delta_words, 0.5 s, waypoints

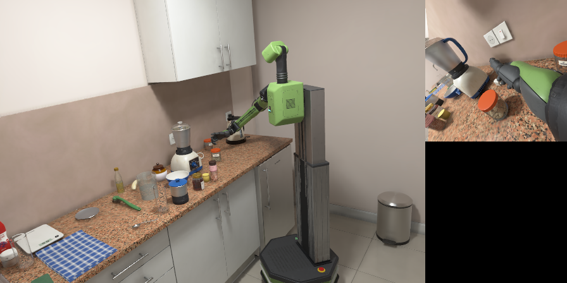R -36 699 2303, -27 41 -87, -95 4 31, 0, tips 65 95 79, 23 80 105, 5 84 111, -13 78 106. Base. Camera 1703, -3 29 96, 99 11 0

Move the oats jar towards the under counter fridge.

R right 2 down 6 away 1 tipaway 0t505495504i500502505m500501501r500500500 B500500500
